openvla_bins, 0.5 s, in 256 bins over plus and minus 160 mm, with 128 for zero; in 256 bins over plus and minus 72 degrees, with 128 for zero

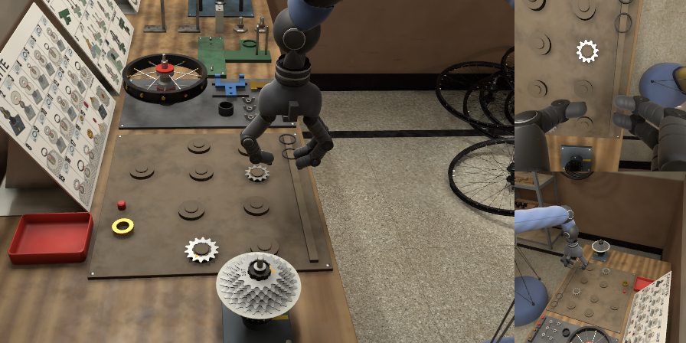R 51 -18 1024, -5 79 61, 100 -1 9, 39, tips 0 -32 158, 15 30 160, -15 30 160. Base. Camera 728, 4 -78 -62

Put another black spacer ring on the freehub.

142 96 207 128 128 128 66 128 128 128 128 129 128 128 129 128 128 128 128
